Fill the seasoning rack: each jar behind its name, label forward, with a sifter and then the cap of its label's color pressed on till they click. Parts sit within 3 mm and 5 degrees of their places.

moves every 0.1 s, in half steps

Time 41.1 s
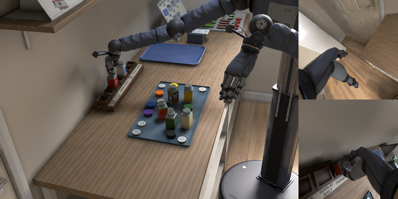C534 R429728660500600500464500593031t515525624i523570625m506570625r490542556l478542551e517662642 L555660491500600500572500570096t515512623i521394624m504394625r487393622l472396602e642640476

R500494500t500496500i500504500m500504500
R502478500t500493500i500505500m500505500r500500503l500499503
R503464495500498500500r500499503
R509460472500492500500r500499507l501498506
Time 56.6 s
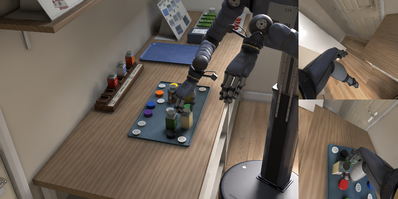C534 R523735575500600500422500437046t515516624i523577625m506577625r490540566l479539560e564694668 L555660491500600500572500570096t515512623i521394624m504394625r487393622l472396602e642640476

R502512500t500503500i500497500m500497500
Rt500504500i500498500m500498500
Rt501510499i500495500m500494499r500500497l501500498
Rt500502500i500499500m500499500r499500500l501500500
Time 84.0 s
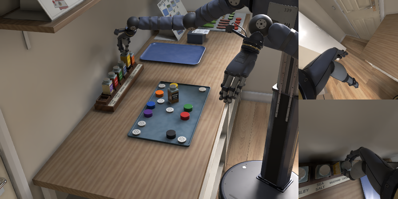C534 R445720709500600500440500580028t515526624i524569625m506569625r490543556l478542551e540669681 L555660491500600500572500570096t515512623i521394624m504394625r487393622l472396602e642640476

Rt502516496m500492497
R502498500500500500500
hold
R502500498
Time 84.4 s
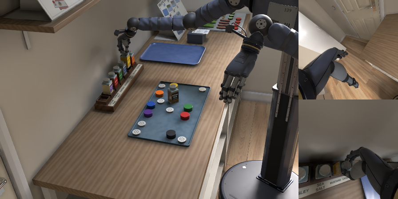C534 R445720709500600500440500580028t516526624i524569625m506569625r490543556l478542551e540669681 L555660491500600500572500570096t515512623i521394624m504394625r487393622l472396602e642640476

R500508498
R500518498
R500522500
R500522500
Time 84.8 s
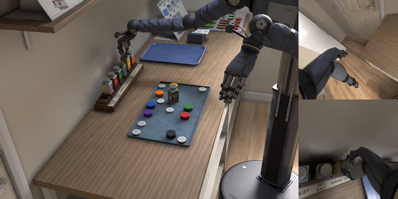C534 R445724709500600500440500580028t516526624i524569625m506569625r490543556l478542551e540670680 L555660491500600500572500570096t515512623i521394624m504394625r487393622l472396602e642640476

R500520500
R502520500
R502516500
R500510500
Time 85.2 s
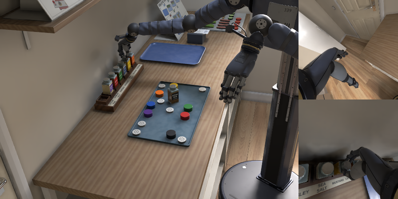C534 R445728709500600500440500580028t516526624i524569625m506569625r490543556l478542551e539671678 L555660491500600500572500570096t515512623i521394624m504394625r487393622l472396602e642640476

R500506500
hold
R500506500
hold
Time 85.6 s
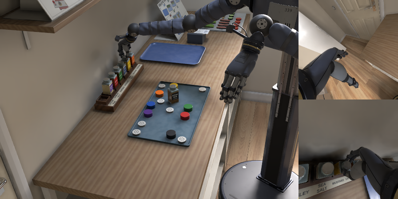C534 R445728709500600500440500580028t516526624i524568625m506569625r490543556l478542551e539671678 L556660491500600500572500570096t515512623i521394624m504394625r487393622l472396602e642640476

Rt502512497i499494498m500495498
R500502500t501504499i500498499m500498499
R500500500t500499500i500501500m500501500
R500498500t500498500i500502500m500502500
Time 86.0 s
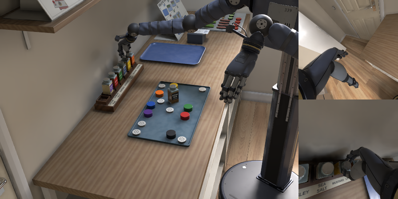C534 R445728709500600500440500580030t516524624i524570625m506570625r490543556l478542551e539671678 L555660491500600500572500570096t515512623i521394624m504394625r487393622l472396602e642640476

Rt500497500i500503500m500503500
Rt500496500i500504500m500504500
R500494498t500493500i500506500m500506500r500498504l500499504
R500480498t500495500l500499503
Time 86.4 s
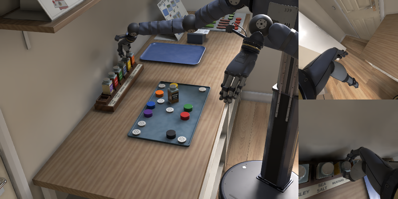C534 R444727709500600500440500580041t515519624i524575625m506575625r490542558l478541553e539671678 L555660491500600500572500570096t515512623i521394624m504394625r487393622l472396602e642640476

R501464496r500498507l501498506
R505462473500492500500r500500504l500500503
R508466444500482500500t500497500i500503500m500503500r500500504l500500503
R513472420500476500500l500500502e527516513
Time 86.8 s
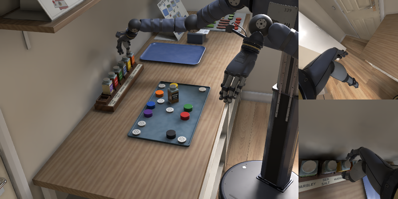C534 R445719701500600500433499574047t515516624i524578625m506578625r490541563l478540557e543672681 L555660491500600500572500570096t515512623i521394624m504394625r487393622l472396602e642640476

R515476406500474500500r500500502e527516511
R520484399498472498500r500500502e525518503
R523490398498470498500l501500501e524520499
R530496399500470500500r500499501e524520499
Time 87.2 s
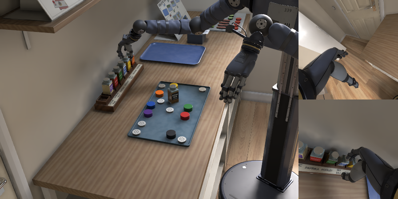C534 R450716679500600500419500559050t515515624i524579625m506580625r490541566l479540559e548676682 L555660491500600500572500570096t515512623i521394624m504394625r487393622l472396602e642640476

R534502400500472500500e524520498
R536510402498472498500l500499501e524520496
R539520405498470498500e524520496
R546528408500470498500e528522497
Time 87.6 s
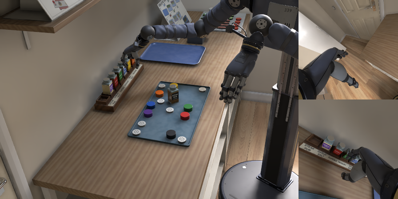C534 R458719658500600500408500540050t515515624i524579625m506580625r490540566l479539560e554680681 L555660491500600500572500570096t515512623i521394624m504394625r487393622l472396602e642640476

R549532413500472500500e530522496
R551534417498472500500e530520496
R556534418498472500500e530518496
R560532421500472500500
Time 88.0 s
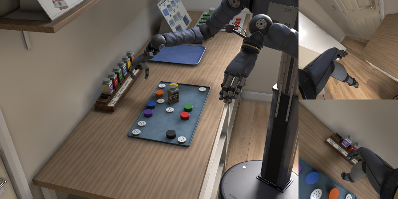C534 R470726639500600500402500519050t515515624i524579625m506580625r490540566l479539560e560685680 L555660491500600500572500570096t515512623i521394624m504394625r487393622l472396602e642640476

R563532423500470500500
R567534426498470498500
R570534430498472498500
R573534433500472500500
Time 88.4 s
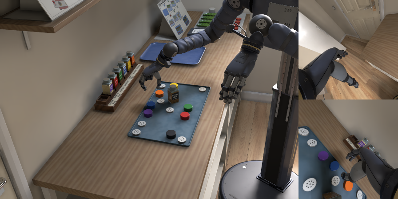C534 R485734624500600500400500498050t515515624i524579625m506580625r490540566l479539560e568688680 L555660491500600500572500570096t515512623i521394624m504394625r487393622l472396602e642640476

R575532435500472500500e529508503
R574532441500478500500e531508500
R570530448500486498500
R557528459498492498500
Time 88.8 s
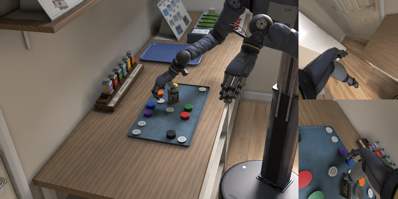C534 R499740612500600501401500484050t515515624i524579625m506580625r490540566l479539560e575691679 L555660491500600500572500570096t515512623i521394624m504394625r487393622l472396602e642640476

R543528471
R526526485500500500500
R509522494
R500512498
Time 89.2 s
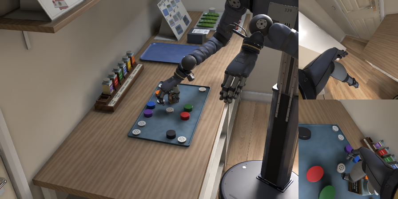C534 R505746608500600500402500483050t515515624i524579625m506580625r490540566l479539560e579693676 L555660491500600500572500570096t515512623i521394624m504394625r487393622l472396602e642640476

R498504500
hold
hold
R500522502
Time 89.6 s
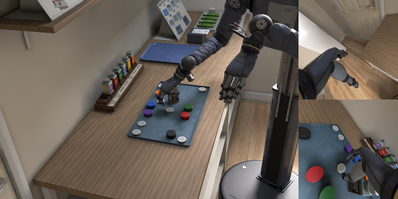C534 R505746608500600500402500483050t515515624i524579625m506580625r490540566l479539560e579694676 L555660491500600500572500570096t515512623i521394624m504394625r487393622l472396602e642640476

R500542502
R500546500
R500536498
R500524500
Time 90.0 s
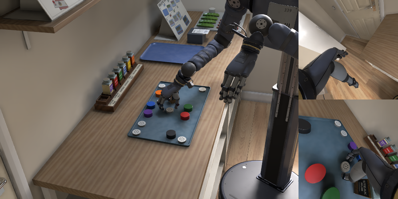C534 R505755608500600500402500483050t515515624i524579625m506580625r490540566l479539560e581695674 L555660491500600500572500570096t515512623i521394624m504394625r487393622l472396602e642640476

R500514500
R502508500
R502506500
hold
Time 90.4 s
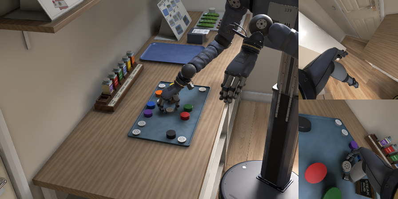C534 R505757608500600500402500483050t515514624i524579625m506580625r490540566l479539560e581696673 L555660491500600500572500570096t515512623i521394624m504394625r487393622l472396602e642640476

hold
Rt500507500i499497500m500497500
Rt502526495i498488499m499488498r500500498l500501498
Rt504542486i498479496m499480494r500500497l501500497
R498498500t505544481i498476494m499478492l501501497
